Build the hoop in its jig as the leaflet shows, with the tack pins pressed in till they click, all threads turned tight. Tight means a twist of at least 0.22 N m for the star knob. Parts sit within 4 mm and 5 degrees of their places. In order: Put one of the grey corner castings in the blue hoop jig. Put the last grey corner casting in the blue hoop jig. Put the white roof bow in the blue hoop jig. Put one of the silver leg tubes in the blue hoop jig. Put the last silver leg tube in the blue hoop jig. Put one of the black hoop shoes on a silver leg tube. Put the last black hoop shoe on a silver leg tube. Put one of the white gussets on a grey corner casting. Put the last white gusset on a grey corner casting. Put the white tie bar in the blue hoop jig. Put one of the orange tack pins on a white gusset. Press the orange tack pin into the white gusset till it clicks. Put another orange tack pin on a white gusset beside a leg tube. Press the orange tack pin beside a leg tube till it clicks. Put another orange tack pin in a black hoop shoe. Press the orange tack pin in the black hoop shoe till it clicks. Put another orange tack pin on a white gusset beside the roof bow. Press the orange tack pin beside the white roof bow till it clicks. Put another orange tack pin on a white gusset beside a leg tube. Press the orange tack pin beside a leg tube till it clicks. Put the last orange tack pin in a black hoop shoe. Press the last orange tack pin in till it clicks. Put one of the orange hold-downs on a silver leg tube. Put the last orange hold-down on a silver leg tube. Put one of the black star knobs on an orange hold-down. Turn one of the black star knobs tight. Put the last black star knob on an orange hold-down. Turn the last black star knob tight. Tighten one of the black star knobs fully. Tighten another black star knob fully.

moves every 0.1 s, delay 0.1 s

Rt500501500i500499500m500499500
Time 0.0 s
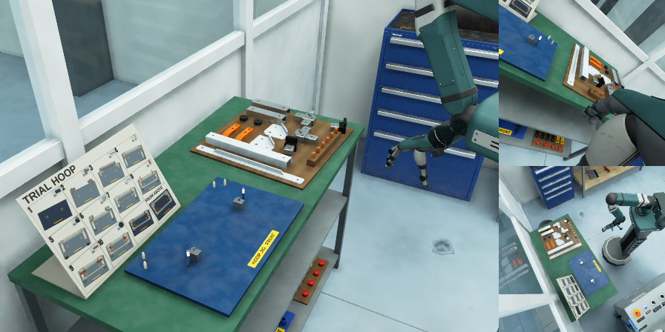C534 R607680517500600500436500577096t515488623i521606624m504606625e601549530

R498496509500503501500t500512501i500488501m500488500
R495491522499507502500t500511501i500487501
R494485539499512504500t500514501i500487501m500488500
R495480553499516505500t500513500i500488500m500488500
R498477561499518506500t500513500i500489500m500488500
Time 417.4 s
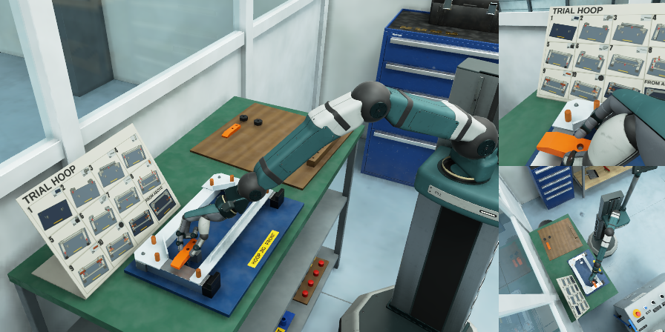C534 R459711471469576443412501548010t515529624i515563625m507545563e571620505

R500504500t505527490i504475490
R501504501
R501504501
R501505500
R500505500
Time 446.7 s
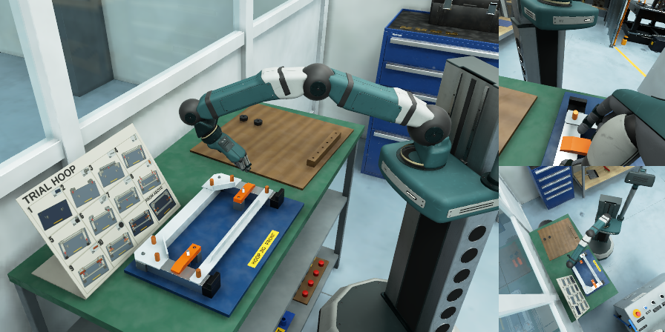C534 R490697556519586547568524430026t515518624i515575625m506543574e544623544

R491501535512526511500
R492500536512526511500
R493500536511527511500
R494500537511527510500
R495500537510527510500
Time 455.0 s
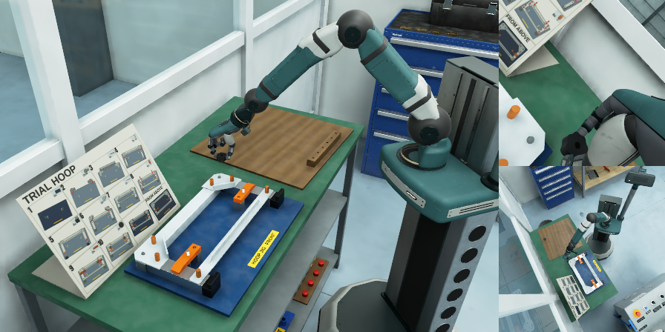C534 R473703569500600500403500523017t515524624i515567625m506544563e565591550

R489500432500487500500
R490500431499488500500
R488500431499488500500
R485500432500488500500
R484500433500488500500
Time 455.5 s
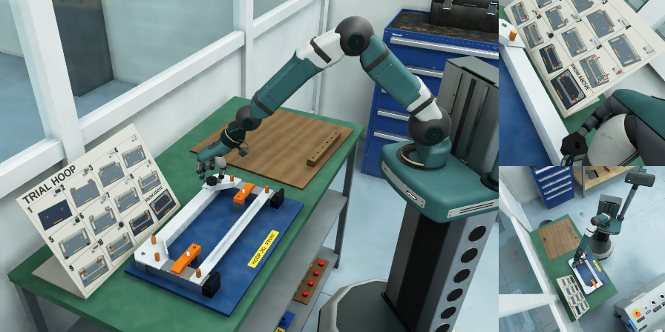C534 R469703538500600500400500502017t515524624i515567625m506544563e563592539

R485500432499489500500
R486499432499489501500
R488499432500489501500t500513497m500501500
R490500432500489500500
R492500433500489500500
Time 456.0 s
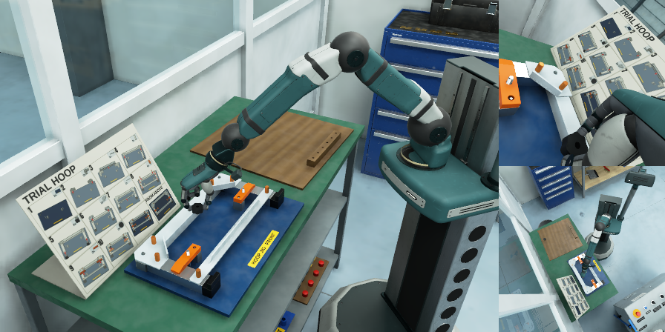C534 R462703504500600500402500481017t515524624i515567625m506545563e559598525

R494500439499491501500
R497500449499493501500
R499502462499494500500
R499504473500496500500
R500503485
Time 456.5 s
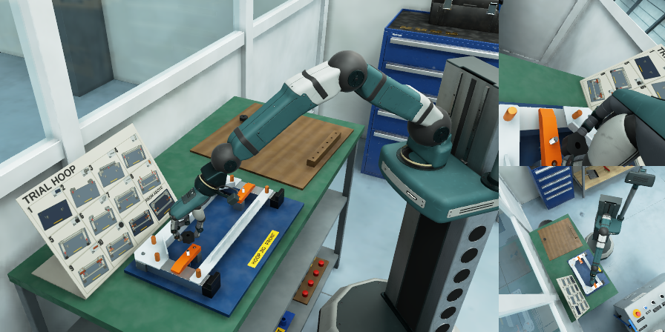C534 R459703476500600500406500467017t514524624i515567625m506545563e556605514

hold
hold
hold
R500502499499501500500
R500504499499502499500
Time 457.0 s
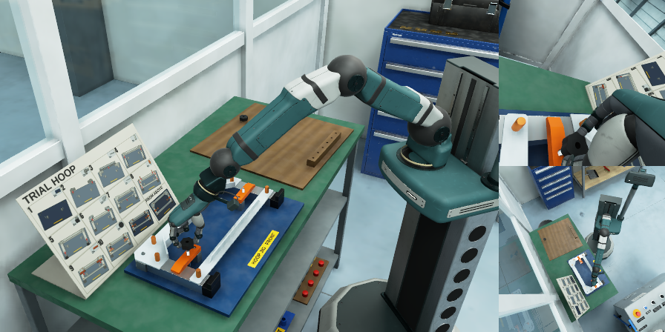C534 R459704472500600500406500465017t514524624i515567625m506545563e556606512

R500504500499502498500
R500502500
R500501500
hold
hold
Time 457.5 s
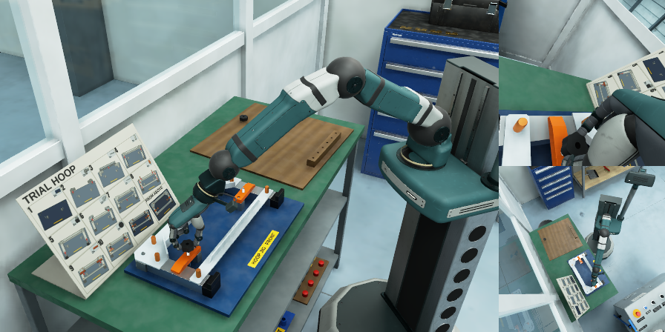C534 R460706471502600499406501467017t514524624i515567625m506545563e555607512

hold
R500501500
R500503500
R500505500
R500506500
R500506500
R500505500
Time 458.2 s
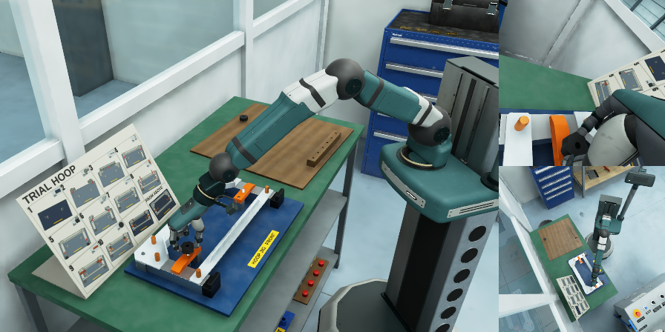C534 R460708471502600499406501467017t514524624i515567625m506545563e555608512

R500504500
hold
R500501500
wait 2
Rt501507499i501493499
Rt500499500i500499500
Rt500498500i500502500
Rt500496500i500504500
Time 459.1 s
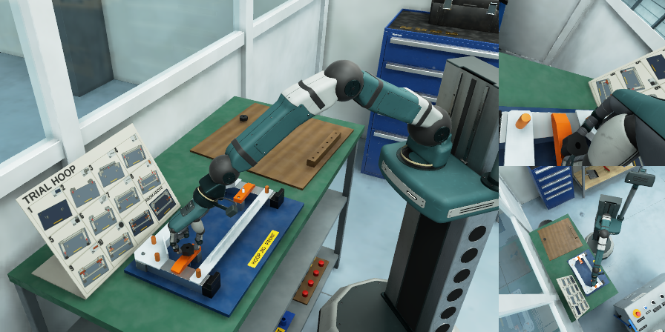C534 R459709471502600499406501467019t514523624i515568626m506545563e554609511

Rt500492500i500510500m500499503
Rt501492500m500498506
Rt501496500i501505500m500498507
Rm500499507
Rm500500505
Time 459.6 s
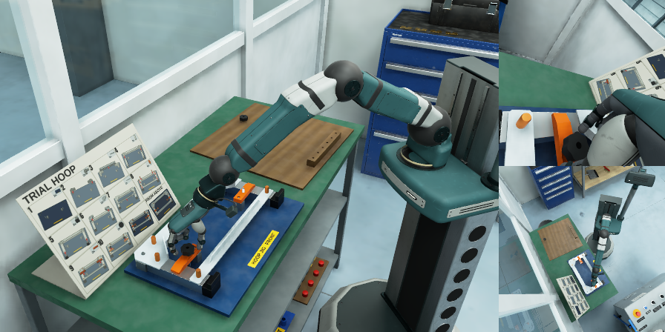C534 R459709471502600499406501467030t515516624i515577626m506543570e554609511

Rm500501504
R500499500499500503500
R499498500498499507500
R499497499498498510500
R498496499498498511500
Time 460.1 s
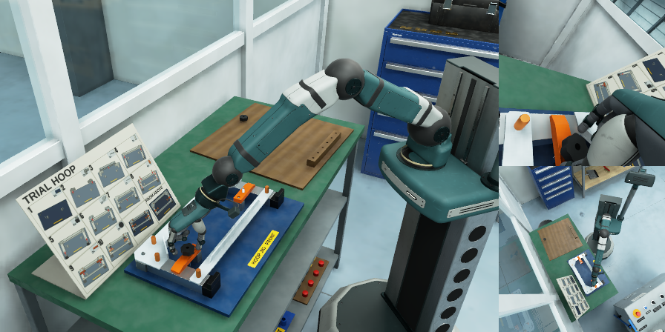C534 R459709471496600497406495466030t515516624i515577626m506544574e555608512

R497497496498498509500
R496499490499498505500
R494500486
R492500486500499500500t502504500
R489501489500499500500t502507500
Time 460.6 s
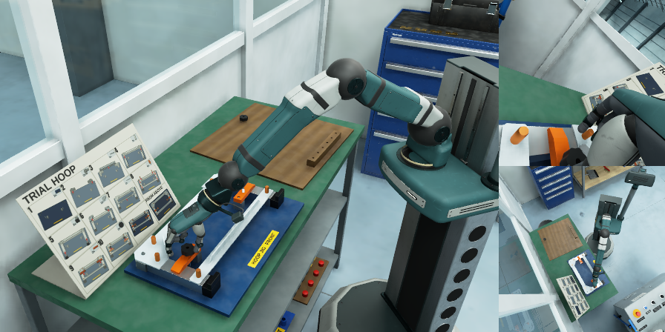C534 R457708466486599494408485463036t515510625i515577626m506544574e555609510

R487501493t501509500
R485500498t499511500
R485500502500501501500t497510499
R486500507500502500500t494509499
R489500511500502500500t492504499
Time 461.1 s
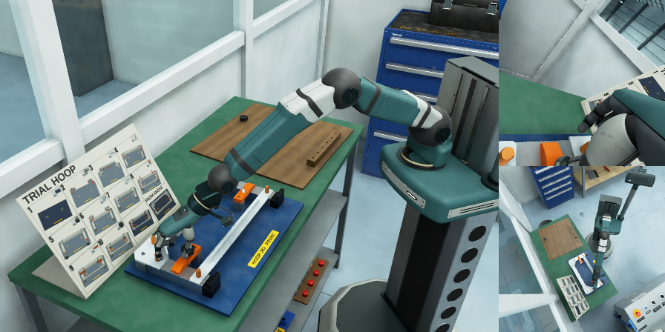C534 R450708465486599494408484464024t521522624i515577626m506544574e552614510

R493501513500502500500t492500500
R498502514500502500500t493497500
R503502515500502500500t494494500
R507501514t496492500
R510501511500501500500t497491501
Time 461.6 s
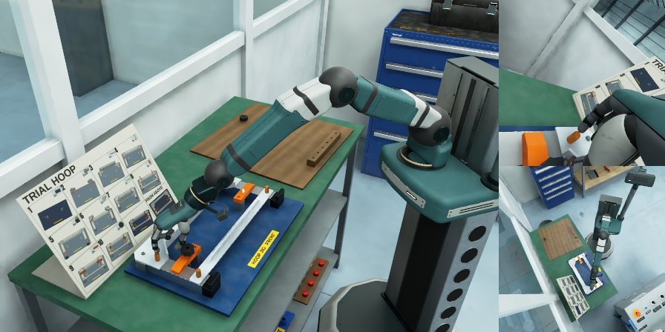C534 R448708471485599494407484467021t512525623i515577626m506544574e552613512

R513501507t500490501
R514501503t502490501
R514501499500499500500t504491501
R513501494500498500500t505492501
R512501490500498499500t506495501
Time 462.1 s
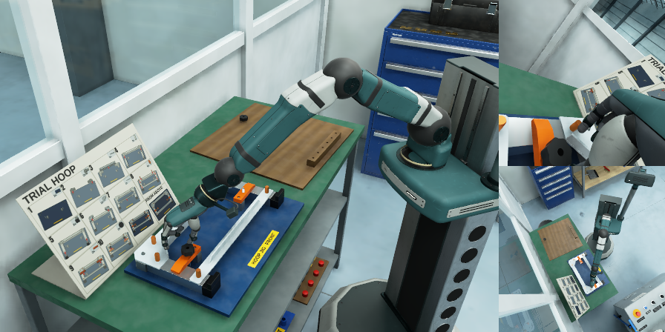C534 R454708474484599494407484467031t509514624i515577626m506544574e554608513

R508500487500498499500t507498500
R503500486500498499500t507502500
R498500487500498500500t504504500
R494500488t502505500
R490500490500499500500t500506500
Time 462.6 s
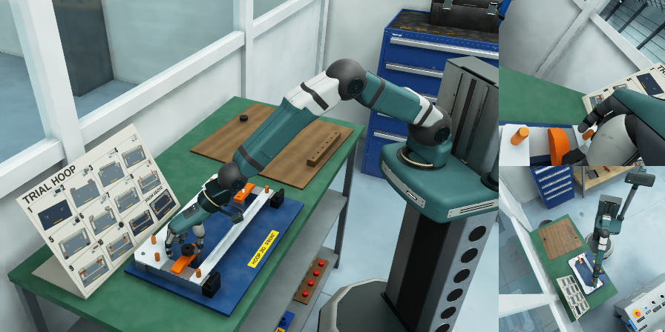C534 R456708466485599494408484463035t518511625i515577626m506544574e555609510

R488500493t499507500
R486500498t498508499
R486500502500501500500t497508499
R487500507500502500500t495507499
R489500511t493505500
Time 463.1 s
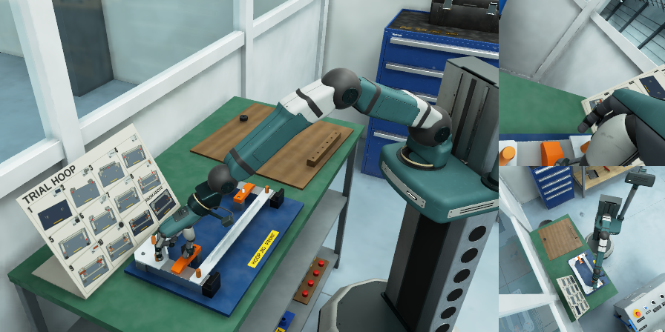C534 R450708465486599494408485464027t521519624i515577626m506544574e552614510

R493501514500502501500t492501500
R498502515500502500500t492498500
R502502514500502500500t493495500
R506502514t494492501
R510501511t496490501
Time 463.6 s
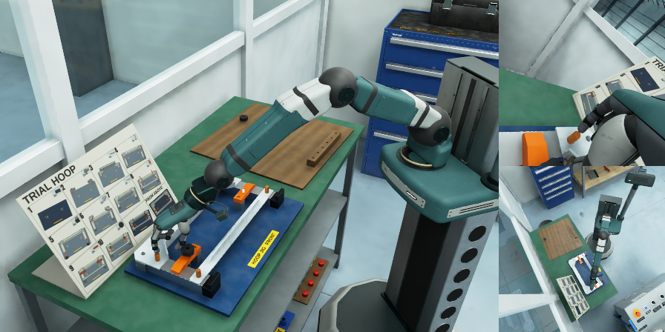C534 R448708471485599494407484467022t513524623i515577626m506544574e552614512

R514501508t499489501
R514500503
R514501499t503494500
R512500493500499500500t505497500
R510500490500498500500t505499500
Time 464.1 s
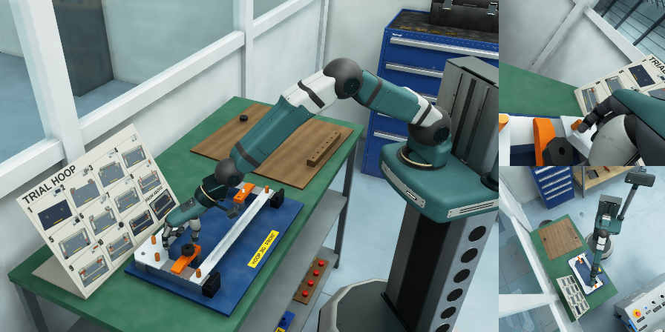C534 R455708473485599494407484467033t511513624i515577626m506544574e554608513

R507500487500498500500t506501501
R503500486500498500500t506503501
R500500488500498500500t506505501
Rt504507500
hold
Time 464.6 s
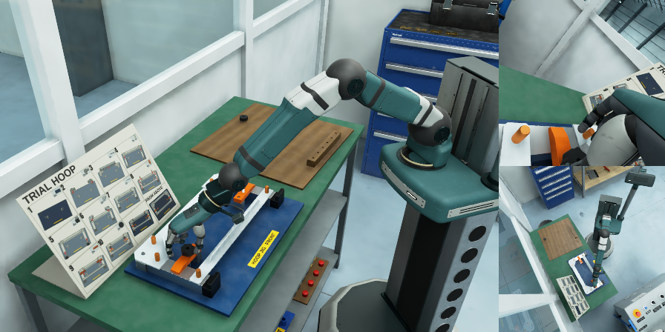C534 R457708467485599494408484463033t517512625i515577626m506544574e556608510

Rt501506499
Rt500506499
R497500497t499507499
R494499493
R490499492500499500500t498507499
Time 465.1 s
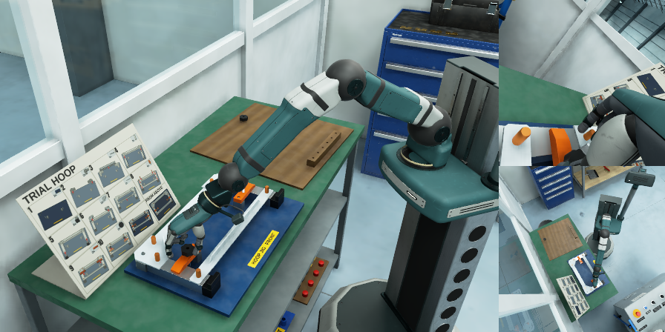C534 R457708466485599494408484463032t518514624i515577626m506544574e555609510

R487500494t498508499
R485500498500500500500t497508499
R485500502500501500500t495507500
R487500507500502500500t494504500
R489500511t492501500
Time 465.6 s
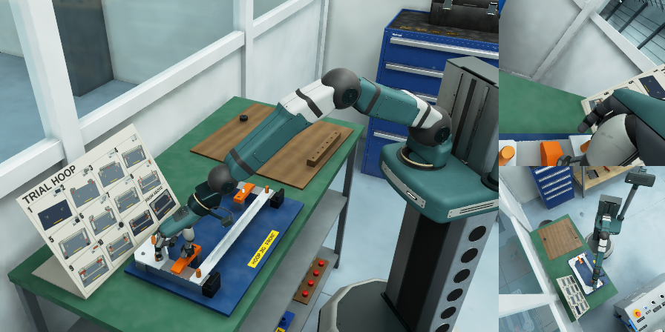C534 R450708465486599494408484464023t519523624i515577626m506544574e552614510

R493501513500502500500t492498500
R498502514500502500500t493495500
R503502514t495493500
R506501513500501500500t499492501
R510501511500501500500t500491501
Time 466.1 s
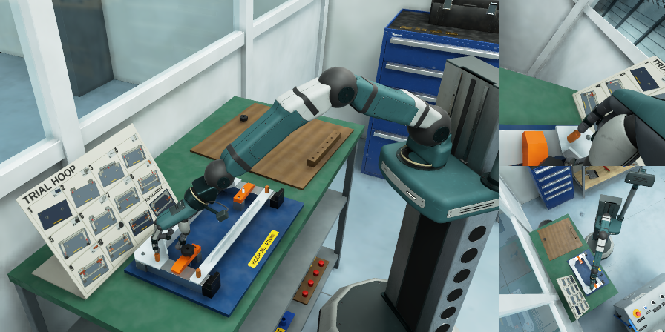C534 R449708472485599495407484468023t511523623i515577626m506544574e552613512

R513501507t502490501
R514501502t503491501
R514500498500499500500t504493500
R512500494500498500500t505497500
R510500490500498500500
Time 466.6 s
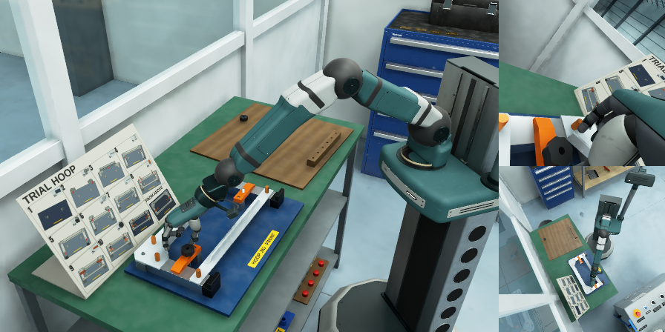C534 R455709474485599495407484467034t511512624i515577626m506544574e554609513

R506500488500498500500t505501500
R502500486500498500500t504503500
R498500486500498500500t504505500
R494500487t502506500
R491500490500499500500t501507500
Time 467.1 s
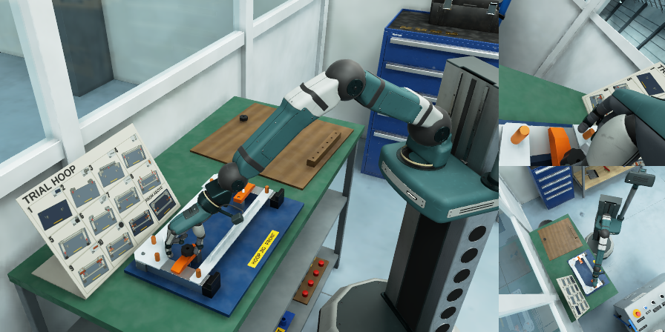C534 R456709466485599494408484463036t517510624i515577626m506544574e555609510

R487500493t500509500
R486500497t498509500
R485500502500501500500t497509500
R486500508500502500500t495507500
R489500512500502500500t493505499
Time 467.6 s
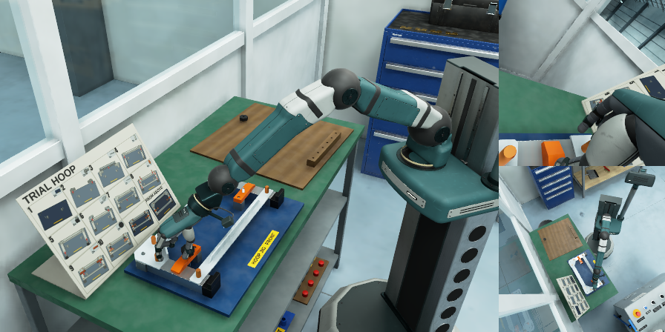C534 R450708465486599494408484464025t521520625i515577626m506544574e552614510

R493501514500502500500t492501499
R498501514500502500500t492497500
R502501514500502500500t494493500
R506501514t495491501
R510502512500501500500t497490501
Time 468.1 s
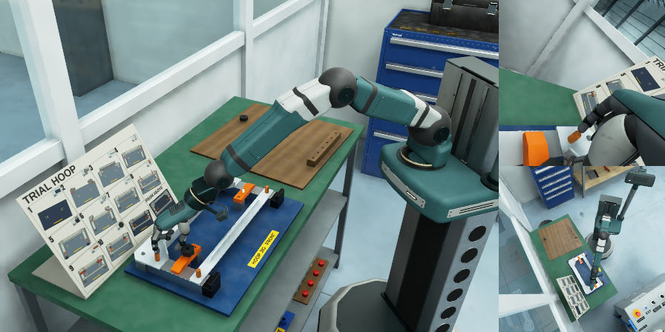C534 R448708471485599495407484467021t513524623i515577626m506544574e552614512

R513502508t499490501
R514500502t502493500
R514500498500499500500t503493500
R513500493500498500500t505496500
R510500490500498500500t505499500
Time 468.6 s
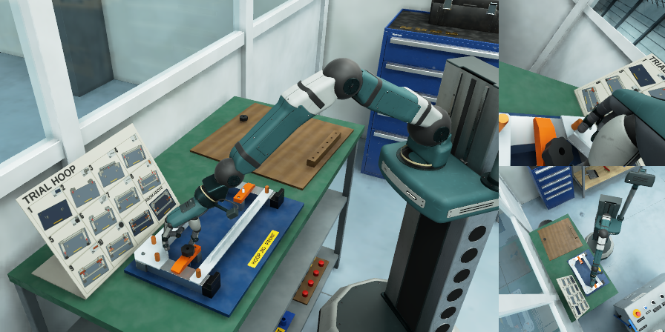C534 R455709473485599495407484467033t511513624i515577626m506544574e554609513

R506500488500498500500
R502500486500498500500t504503501
R498500487500498500500t504504501
R494500487t504507501
R490500490500499500500t503508500
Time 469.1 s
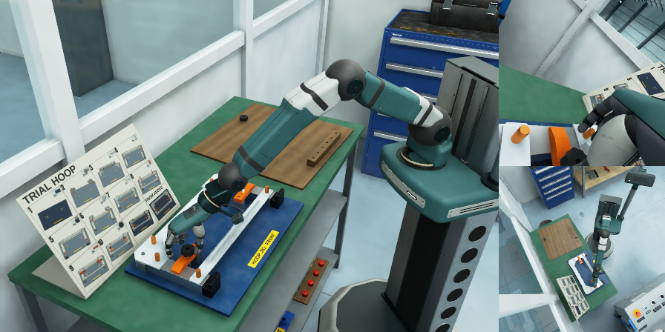C534 R457709467485599494408484464037t515509625i515577626m506544574e555608511

R487500493t502510500
R485500498t500510499
R485500502500501500500t497510499
R486500507500502500500t495507499
R489500511500502500500t493504499
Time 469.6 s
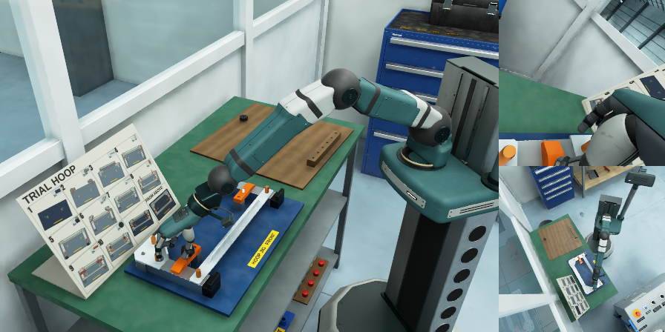C534 R450709465486599494408485464025t521521624i515577626m506544574e552614509

R493501511t492500499
R497501506500501501500t492497500
Rt494494500
R500501501500500500500t495493501
Rt497492501
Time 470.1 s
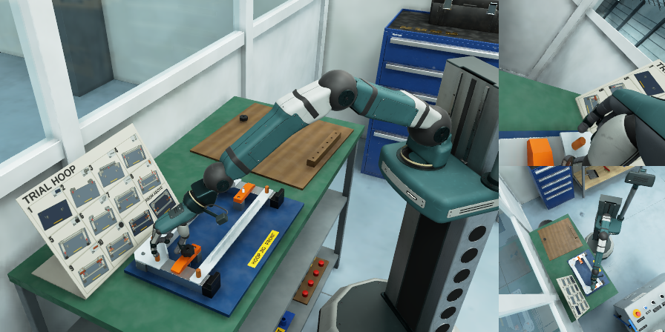C534 R448708468485599494407484466022t514523623i515577626m506544574e551615511

Rt497491501
Rt498490501
Rt499489501
Rt499488501
R502502501t500488501
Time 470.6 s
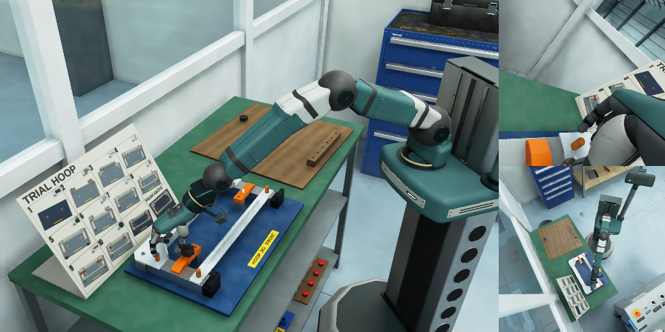C534 R447708468485599494407484466025t513521624i515577626m506544574e551615511

R502502504t500487500
R503502510500501500500t501486500
R505502514500502500500t501485500
R508502514t501484500
R512503511500501499500
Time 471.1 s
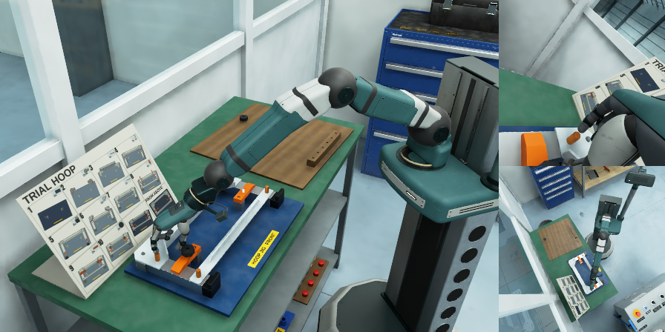C534 R448708472484599495407483467025t513521624i515577626m506544574e552613512

R515503508t502483501
R517503504t503481501
R518504500500499499500t506479501
R513500494500499500500
R510501492500498500500t502506500
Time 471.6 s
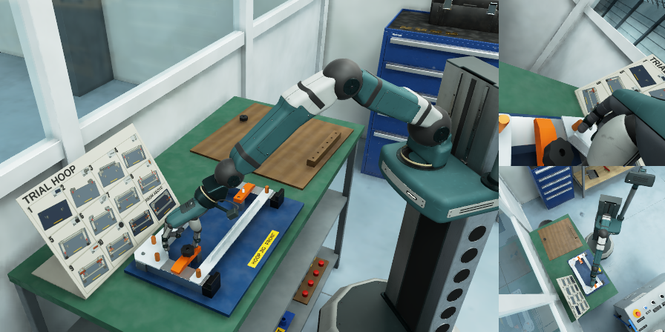C534 R455709473485599495407484467043t516503624i515577626m506544574e555608513

R506500489500498500500t499512500
R503500486500498500500t499513500
R499500486500498500500t499508500
R494500487t500507500
R490499489500499500500t502509500
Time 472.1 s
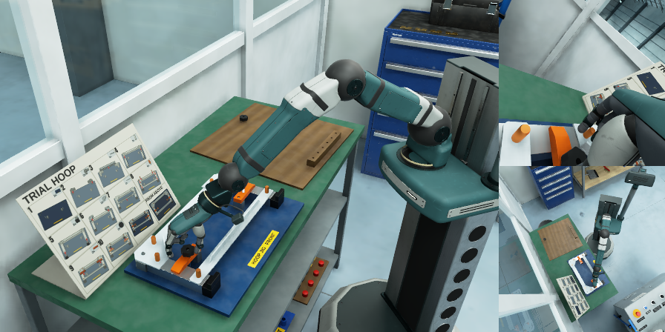C534 R457709467485599494408484463038t514508624i515577626m506544574e555609510

R486500492t502513500
R488500496t500513499
R492499499t498515499
Rt495510499
hold
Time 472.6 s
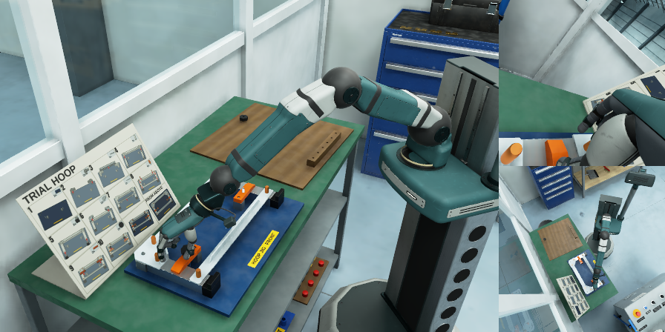C534 R453709464486599494408484463025t519521624i515577626m506544574e553613509

Rt494503499
R499495499t493503499i500499500
R499486495500499500500t493502499
R500484496503496501500t493500500
R504491499507492504500t499496501
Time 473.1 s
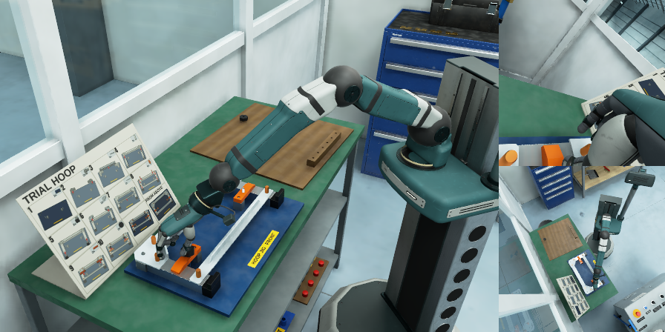C534 R452705463485599495409484461022t512524623i515577626m506544574e554611509

R506498503510489505500t502494501
R507501505512487506500
R507502505512487506500t502497500
R507502505511488506500t501498500
R506502505511488506500
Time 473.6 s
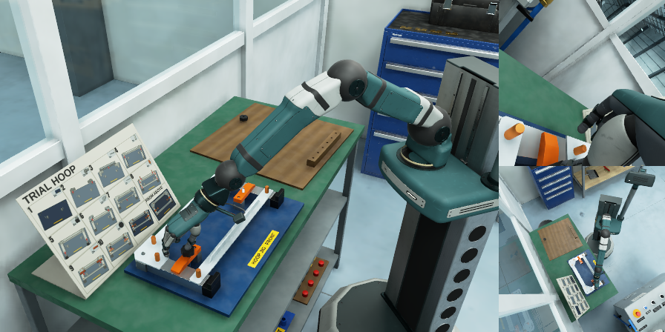C534 R455705466474596510422485439027t514518624i515577626m506544574e556608509

R506502505512488506500
R507503505512488506500
R507502505512488506500
R507502505512488506500
R507502506512488506500
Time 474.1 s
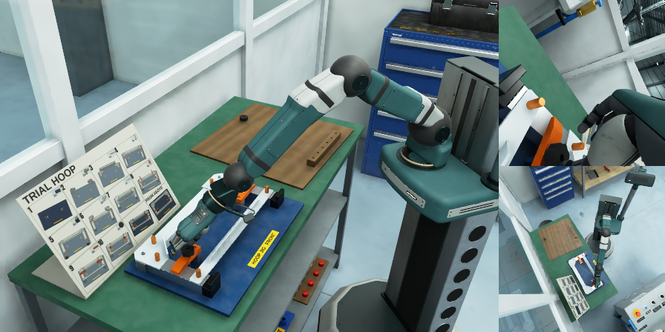C534 R458705469459589522439492421028t515517624i515577626m506544574e558605509

R507504506511489506500
R506507505510490505500
R505511504508493504500
R502514502504496502500
R500512501
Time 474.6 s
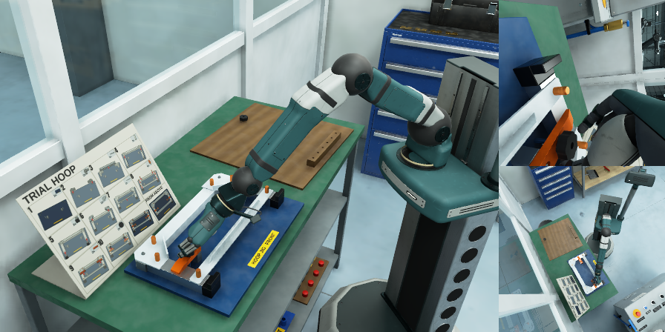C534 R460710471448581528452500412028t515517624i515577626m506544574e558605509

R500506500
hold
R500500500
hold
Rt501505500i500494500
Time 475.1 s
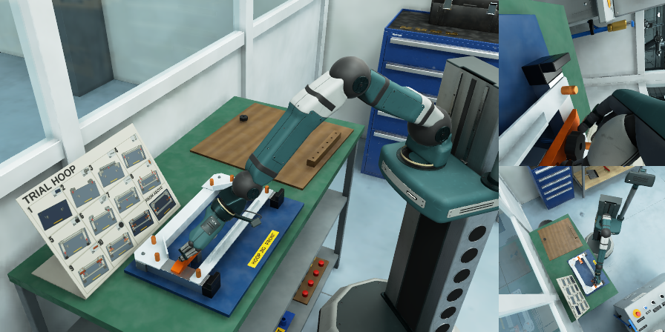C534 R460711471448581528452500412028t515517624i515577626m506544574e558606509

hold
Rt500505500i499494500
Rt500504500i500494500
Rt500504500i500494500
Rt500504500i500493500
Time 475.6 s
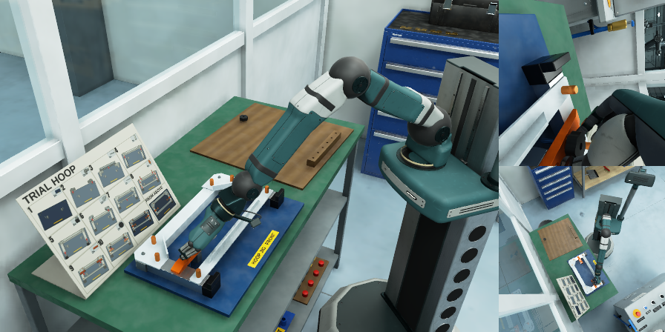C534 R460711471448581528452500412019t515523624i515569626m507544574e558606509

Rt500505499i501492498
Rt501517496i502481494m500500497
Rt503528491i505472489
Rt503530489i505470487m500500497
Rt503532489i505468487m500500497
Rt502531489m500500497
Rm500500497
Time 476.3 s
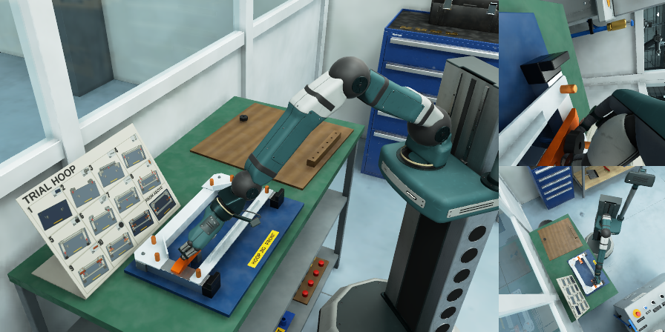C534 R460711472448581528452499412015t516525624i518567626m507544571e557606509

Rm500500497
hold
R500499501499502497500m500500497
R499499501496507493500
R498498501493510490500m500500497
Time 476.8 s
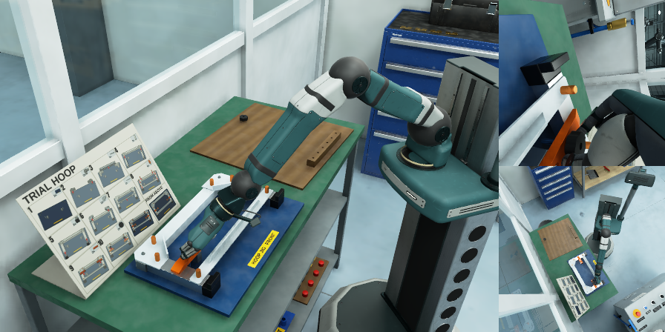C534 R460711471453584528449500414015t515525624i516567626m507544565e557606509

R498498501492512489500
R498498502492512489500
R498498502492513490500
R497498502492513491500t507531489m500501499
R497498503492514491500
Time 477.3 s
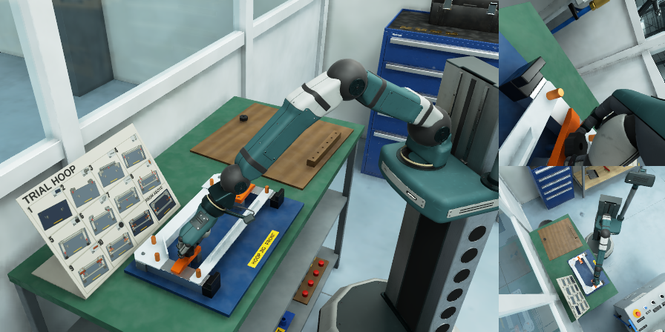C534 R460711471475594523431499428016t511525624i516566626m507544563e556608510

R498498503492514492500
R498499504491514493500t510532488i504470487
R498499504492513494500
R498499504493511495500
R499499503496508496500
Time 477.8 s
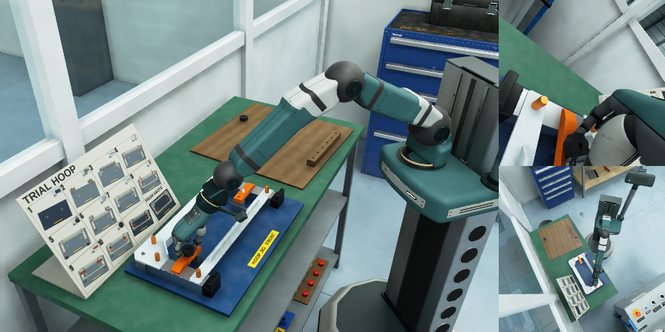C534 R460711471490599514417499444016t510525624i517566626m507545563e555609510

Rt513532488
hold
R500499503
Rt515532488
R500499503498504498500
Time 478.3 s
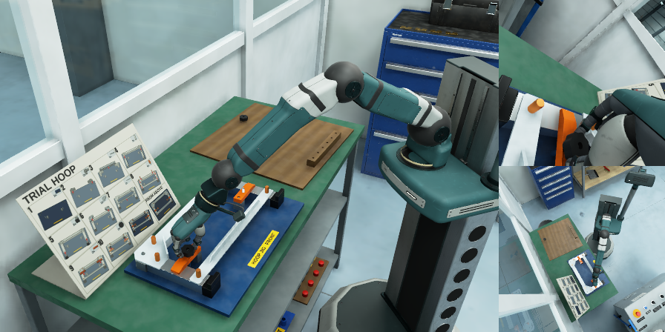C534 R460711471492599512415500447016t510525624i518566626m507545563e555610510

R499499504494511496500
R499500504491514495500t515532488
R499500504492513496500
R500500503494509497500
Rt517533488
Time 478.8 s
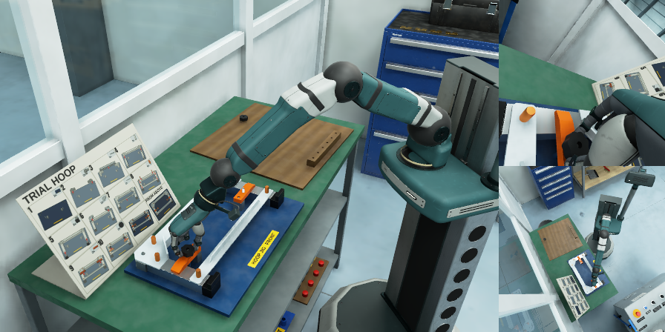C534 R459711472499600501407500462016t510525624i518566626m507545563e554610511

hold
hold
R500500502t509517496i500484495
Rt499500500i500499500
Rt500498500i500502500
Rt501496500i501504500
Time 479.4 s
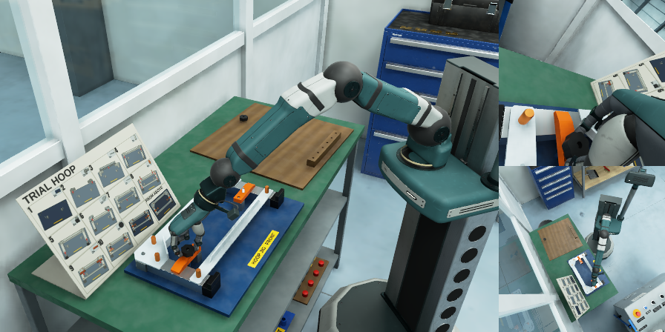C534 R459711471500600500407500464019t509523624i518568626m507545563e554610511

Rt503490500i500509500m500499503
Rt504492500i498510500m500499506
Rt503496500i497506499
Rt503501500i498501499m500500506
R500494501m500500506
